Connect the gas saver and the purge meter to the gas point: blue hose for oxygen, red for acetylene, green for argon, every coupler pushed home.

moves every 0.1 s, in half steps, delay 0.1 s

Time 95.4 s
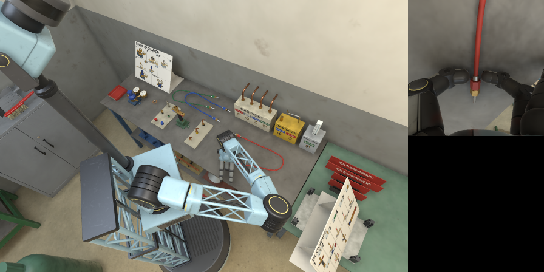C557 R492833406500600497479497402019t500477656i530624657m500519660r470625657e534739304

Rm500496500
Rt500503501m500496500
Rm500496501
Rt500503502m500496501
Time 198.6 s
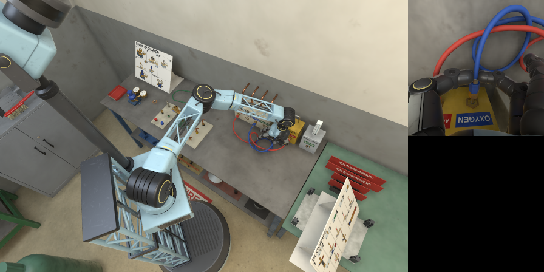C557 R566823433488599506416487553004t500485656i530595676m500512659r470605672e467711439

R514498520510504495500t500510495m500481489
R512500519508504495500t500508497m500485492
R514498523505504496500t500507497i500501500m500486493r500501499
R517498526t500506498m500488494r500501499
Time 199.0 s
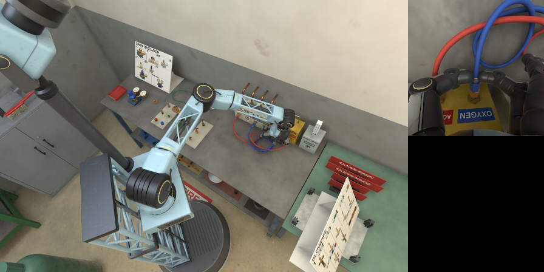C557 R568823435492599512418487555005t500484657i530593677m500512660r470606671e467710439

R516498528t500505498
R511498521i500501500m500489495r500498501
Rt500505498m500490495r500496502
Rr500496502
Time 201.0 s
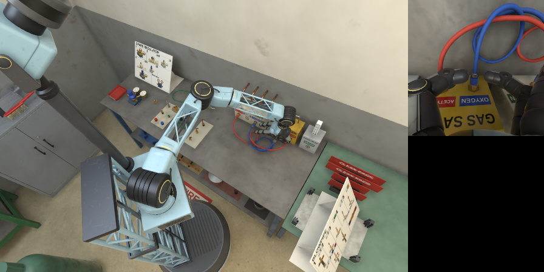C557 R568813434493599513418487555026t500475658i530622659m500524660r470624658e465704440

R500460488i500504497
R500476493
Ri500502498
hold
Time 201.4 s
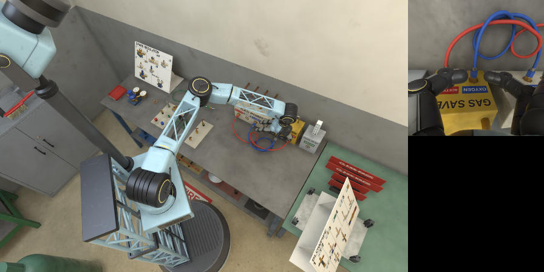C557 R568808433493599512418487555027t500474658i530625657m500524660r470624657e464700440

hold
R476496509500502500500
R447490522500506500500e446484519
R421482534500508500500e421482527
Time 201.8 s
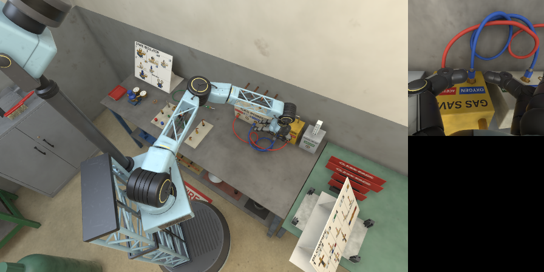C557 R565807434493599513418487556027t500474658i530625657m500524660r470624657e463700441

R409476539500512500500e406476528
R405472541501514498500e404464524
R403472542503516499500e400466519
R405466546504518498500e394462513
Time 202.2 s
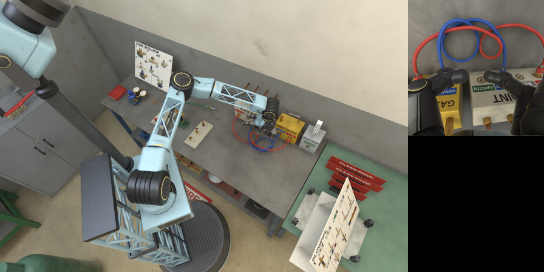C557 R543801444496599515425487565027t500474658i530625657m500524660r470624657e438692447

R408462548505520499500e393460508
R412456550507522497500e397456501
R418454551507526497500e395454496
R420452555509530496500e394456490
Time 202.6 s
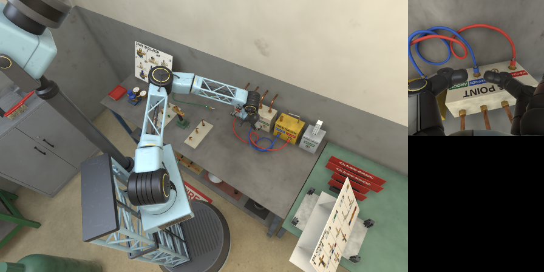C557 R524792455502598520437486576027t500474658i530625657m500524660r470624657e415683448

R424452557510532495500e393458485
R426458558509534496500e399468482
R428468562508536498500e403478479
R426484565507536500500e408486478
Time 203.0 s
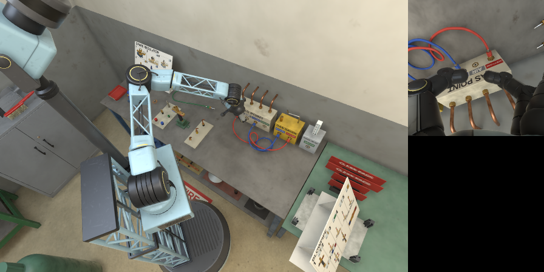C557 R508783468511596526458481589027t500474658i530625657m500524660r470624657e392675444

R421496569505536503500e416494477
R418506570503534507500e428502480
R418516570502532508500e440508483
R420526571499532509500e450516486
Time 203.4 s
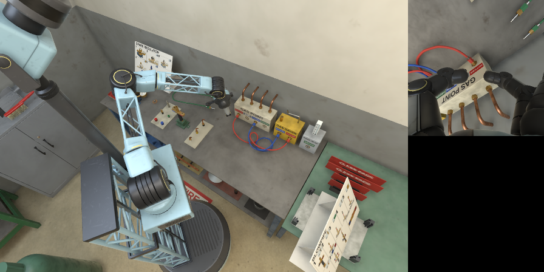C557 R491784484514596525483477596027t500474658i530625657m500524660r470624657e376675440

R423532570496532511500e461524491
R426532570493532512500e473530495
R427536571490530513500e484532500
R429540572490530513500e492542505
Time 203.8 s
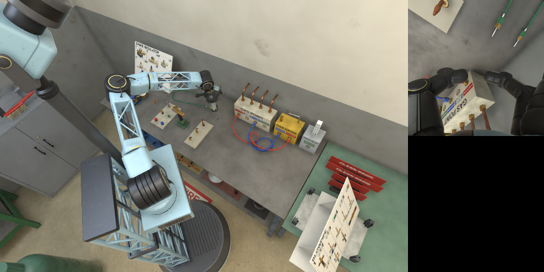C557 R477791497512598518506481598027t500474658i530625657m500524660r470624657e371680439

R433546572489530514500e505550510
R442554573490528513500e521550515
R451560571491526511500e532550517
R460562562494522510500e533552515
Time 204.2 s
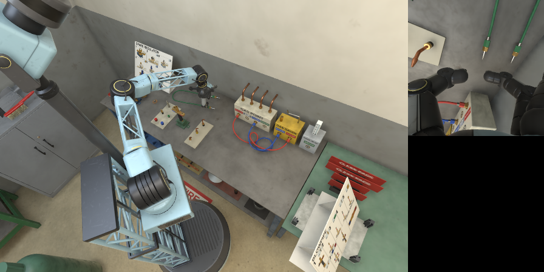C557 R462803514505600506531492595027t500474658i530625657m500524660r470624657e373693442

R470558554498516508500e530552513
R481550543500510504500
R489540531501508503500
R495524516
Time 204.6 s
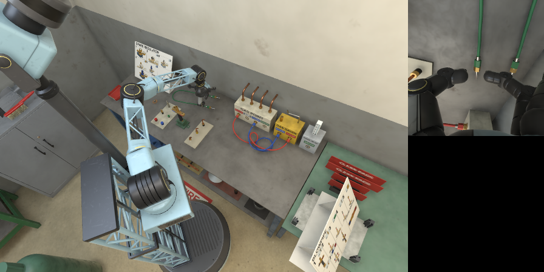C557 R457815524502600503540496591027t500474658i530625657m500524660r470624657e379703444

hold
hold
hold
hold
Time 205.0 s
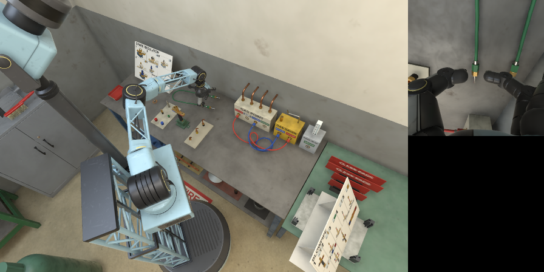C557 R456816525502600504541496591027t500474658i530625657m500524660r470624657e380704444

hold
R502526501
R504552500502502501500e512532503
R507566500e513542501
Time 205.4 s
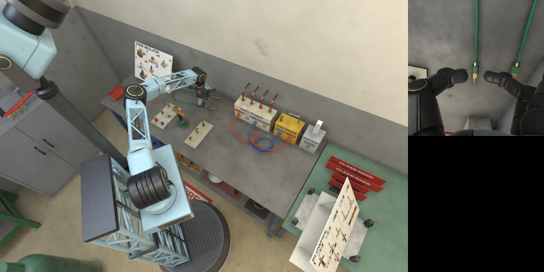C557 R457821525502600504541495591027t500474658i530625657m500524660r470624657e381707445

R504562500e515542502
R502552501e512532500
R502538501e509526501
R500520500
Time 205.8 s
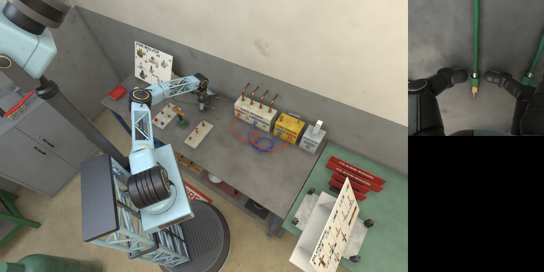C557 R458832525502600504541495591026t500474657i530625657m500524660r470624657e384714445

hold
Rt500502501m500497500
Rt500503501m500495500
hold
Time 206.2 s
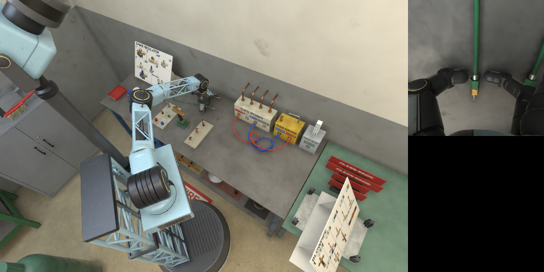C557 R457833525501600504541495591024t500475656i530625657m500522660r470625657e384715445

Rt500503501m500495500
Rm500495500
Rt500502502
Rt500502502m500495501
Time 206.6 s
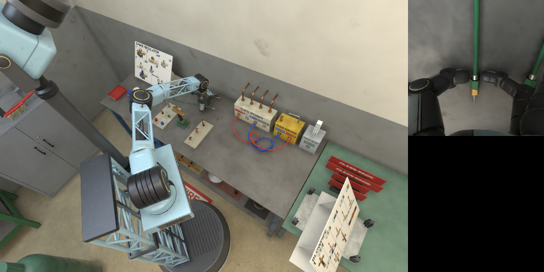C557 R457833525501600505541495591014t500479656i530625657m500516660r470625657e384715445

Rt500503501m500495500
Rt500501500i500499501m500495498
Rt500509496i500494505m500484490r500497503
Rt500516491i500493506m500475481r500493506
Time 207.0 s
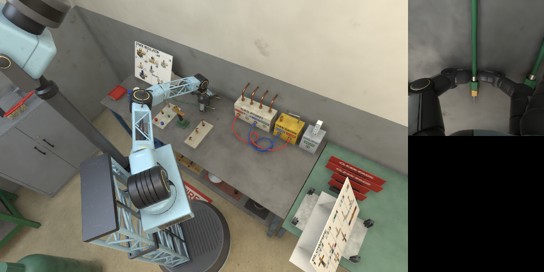C557 R457833525501600505541495591008t500481656i530624658m500512659r470625657e384715445

Rt500520490i500492506m500471478r500491508
Rt500519490i500492506m500471479r500489509
Ri500492506
Rt500518490i500492505m500470478r500491507
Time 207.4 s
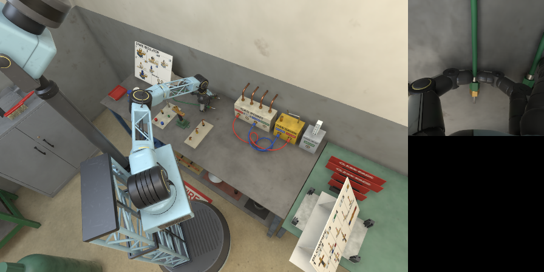C557 R458833525502600506541494591004t500484655i530614665m500511658r470618663e384715445

Rt500518490i500492505r500492506
Ri500492505m500469478r500492506
Rt500519489i500492505r500493505
Re513492505
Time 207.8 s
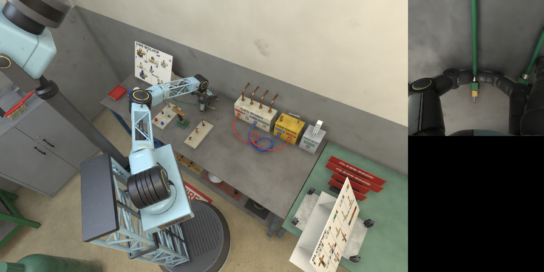C557 R458833526502600506541493591003t500484656i530610668m500510659r470613667e384714445

Ri500492505m500468477e524472510
Re533456511
Re541454513
Rt500520488i500492505m500468476e542456511
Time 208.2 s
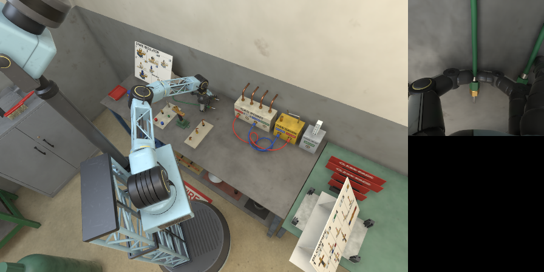C557 R458833526502600507541493591003t500484656i530609669m500510659r470612668e386708446

hold
Re547466507
Rt500520488i500492505e559454510
Re556464508
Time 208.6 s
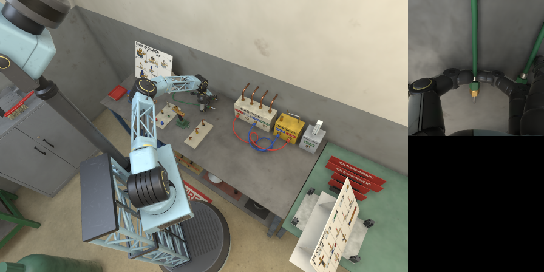C557 R458833526502600507541492591003t500484656i530608670m500510659r470611668e397695448

Re545474503
Re546480504
Re551482505
Re550482502
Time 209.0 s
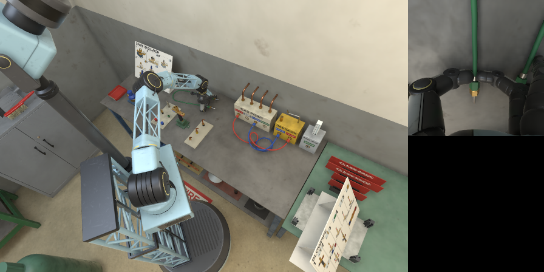C557 R458833526502600507542492591003t500484656i530608670m500510659r470611668e405688448

Re546488502
Re547488500
Re548492501
Re548496501
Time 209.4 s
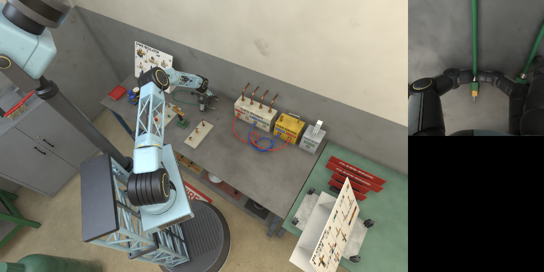C557 R458833526502600507542492591003t500484656i530608670m500510659r470611669e415683448

Re545496499
Re545498499
Re543500498
Re543502498
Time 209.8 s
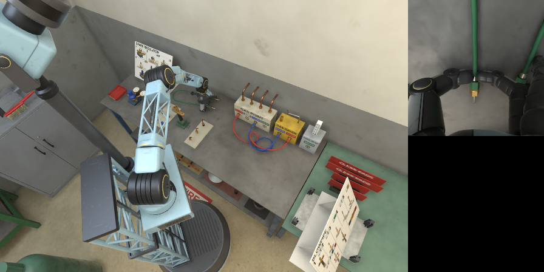C557 R458833526502600508542492591003t500484656i530608670m500510659r470611669e421680447

Re543504498
Re544504496
Re544506496
Re544508496
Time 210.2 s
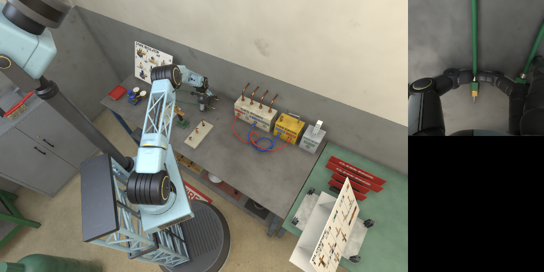C557 R458833526502600508542492591003t500484656i530608670m500510659r470611669e430678446

Re544510496
Re541510494
R500506496e543512495
Re541512494
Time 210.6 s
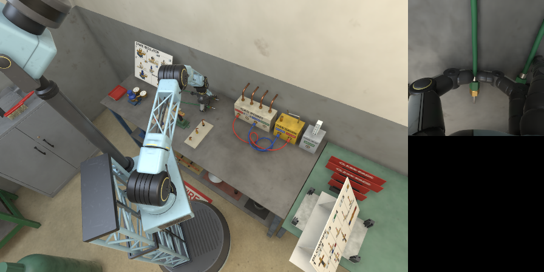C557 R458833526502600508542492591003t500484656i530608670m500510660r470610669e440677445

Re540516496
Re541516494
Re544518493
Re544520493
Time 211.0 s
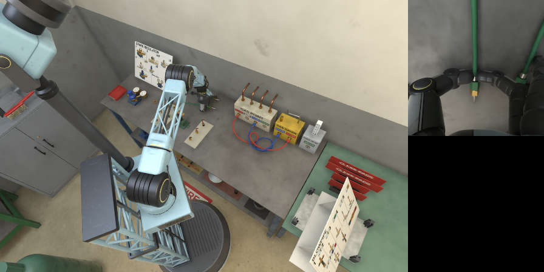C557 R458833526502600508542492591003t500484656i530607670m500510660r470610669e446677443

Re547522491
Re546522490
Re543524491
Re543526491
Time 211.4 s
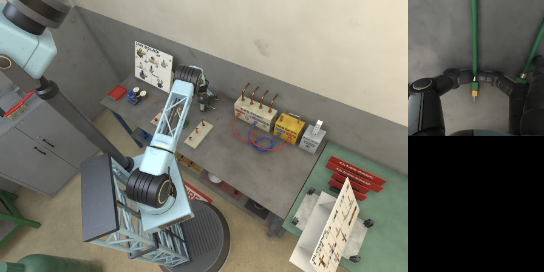C557 R458833526502600508542492591003t500484656i530607670m500510660r470610669e455679441

R500504496e541524490
R498482496497504498500e519496492
R492454498500512493500e489460496
R486424503502520489500e456430499
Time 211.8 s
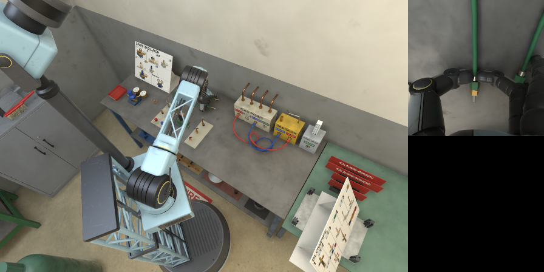C557 R457828526504600508545491589003t500484656i530602674m500510660r470608670e460677439

R483406506504528486500e434416500
R481402508502532485500e424420499
R481404505499534486500e423430496
R482404503498536485500e429440495
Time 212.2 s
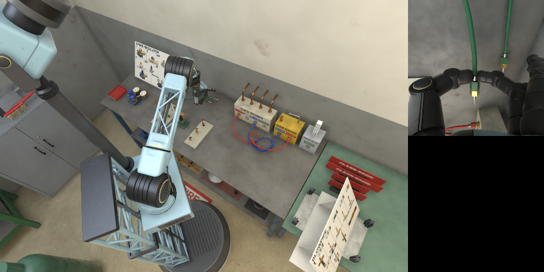C557 R454808527516598508563484576003t500484656i530601674m500510660r470608670e446659438

R485402502496536484500
R489398503495534485500
R495392501492532486500
R505388496491528488500
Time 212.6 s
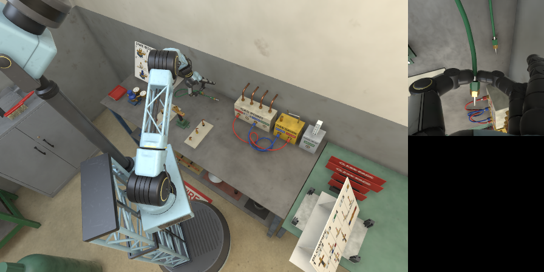C557 R452787528527596499578478558003t500485656i530601674m500510660r470608670e434649436

R511388493490522489500
R520390491489516491500
R523392488489510491500
R528392484489506491500
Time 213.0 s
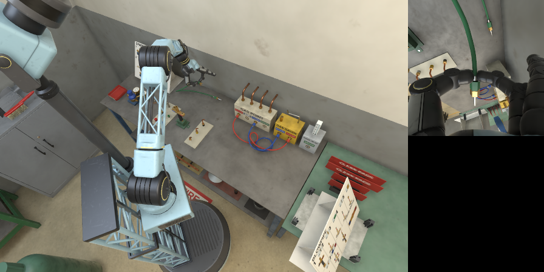C557 R455766526532594491583477550003t500485656i530601674m500510660r470608670e431642433

R533392480488502493500
R534394478487500495500e511468478
R535396477487500495500e513468478
R534396471487498495500
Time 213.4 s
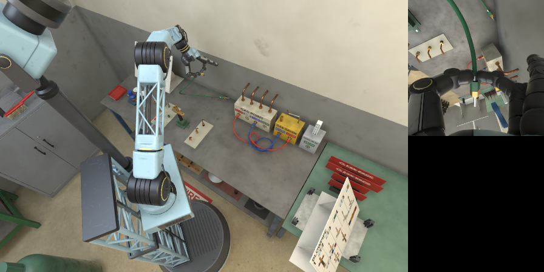C557 R461744522536592483583477551003t500485656i530601674m500511660r470608670e431634428

R531396467486496496500
R529396464487496499500
R526398460487494499500
R522400452485494498500
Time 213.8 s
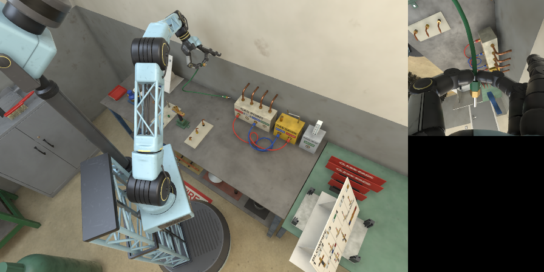C557 R468722515538589477581480555003t500485656i530601674m500511660r470608670e433625422

R519402449485494498500
R520406444485492498500
R521408438487490499500
R519412430487490499500
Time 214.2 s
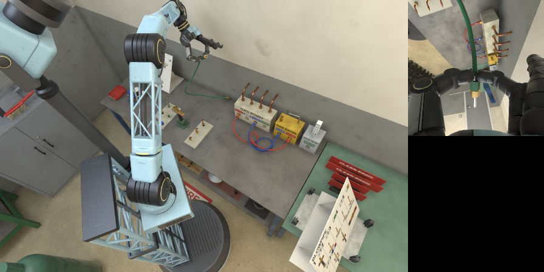C557 R472701504541586470577484561003t500485656i530601674m500511660r470608670e433615413

R519418425487490499500
R520424421488488497500
R522428417490488497500
R525432412492488498500
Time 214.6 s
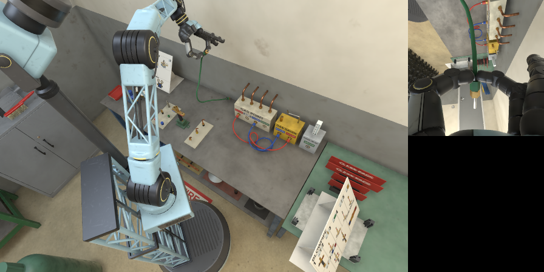C557 R476682485545583467571489570003t500485656i530601674m500510660r470608670e431600395

R527434409492486498500
R528438410493484496500
R528440410495484497500
R532440407496482495500
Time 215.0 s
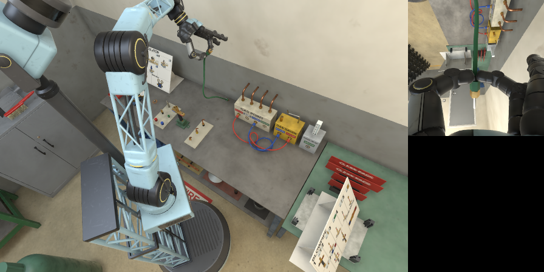C557 R481671469550581469563490577003t500485656i530601674m500510660r470608670e430591380

R536442409498478496500
R535446414498472496500
R537448422498466496500
R536454436499464497500
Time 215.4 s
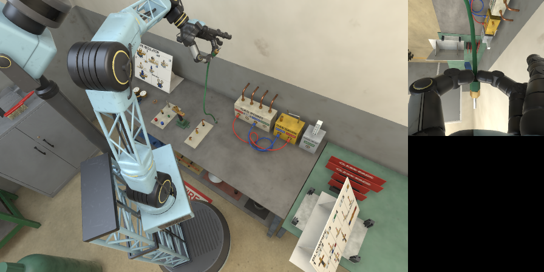C557 R490657448559578480544490589003t500485656i530601674m500510660r470608670e424580351

R535458449501464498500
R536464459501462498500
R536466463500462500500
R536470459502462501500
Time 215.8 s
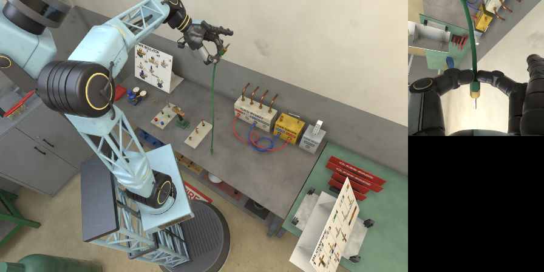C557 R497650440562578496520489597002t500485656i530601674m500510660r470608670e420578335

R535474453503462502500
R535480446502462504500
R533486441501462503500
R535494434501464503500
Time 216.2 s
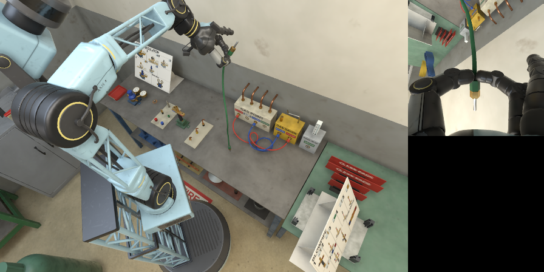C557 R504645430560579514492489599002t500485657i530601674m500510660r470608670e413578318

R533500426501464505500
R532512419500462507500t500520487i500498500m500468475
R534526420499462506500e483514439
R529534436499470506500i500498501e479510469
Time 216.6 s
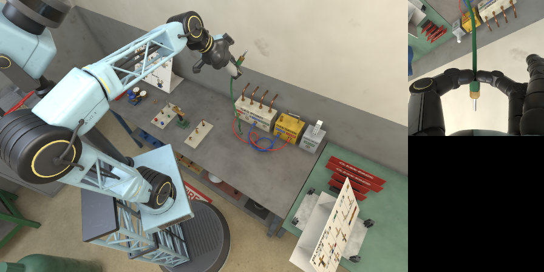C557 R512648412550581531462488592002t500485657i530598675m500510660r470608670e407580299

R520532456498480503500i500496502e473502498
R512530468498486503500e472498511
R512528468498486503500e478500513
R519538460498484503500e494500506
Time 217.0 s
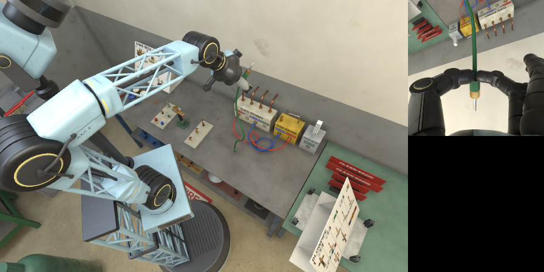C557 R515654404544582536451488587002t500485657i530595676m500510660r470608670e403581299

R528562454498478503500e515498498
R531584456497474505500e529496506
R532598463497476505500e540494522
R529602475495478504500
